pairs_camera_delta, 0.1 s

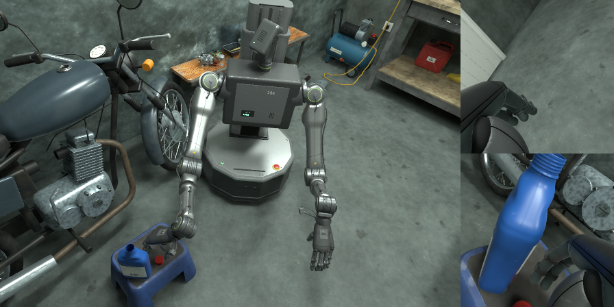R -311 434 1285, -12 78 61, -96 -26 14, 54, tips 18 20 148, 28 91 149, 7 92 149, -12 48 78, -26 47 71. L 365 447 1341, -9 70 71, 3 -71 71, 114, tips 18 13 147, 25 -124 148, 5 -124 149, -15 -125 145, -33 -123 122. Camera 1527, 9 -70 -70

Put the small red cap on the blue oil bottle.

R: position x=+1 y=+1 z=-1 grip=+1 thumb thumb_x=+0 thumb_y=+0 thumb_z=+0 index index_x=+0 index_y=+0 index_z=+0 middle middle_x=+0 middle_y=+0 middle_z=+0 ring ring_x=+0 ring_y=+0 ring_z=+0 little little_x=+0 little_y=+0 little_z=+0 | L: position x=+0 y=+0 z=+0 rotation rx=-0.1 ry=+0.0 rz=+0.0
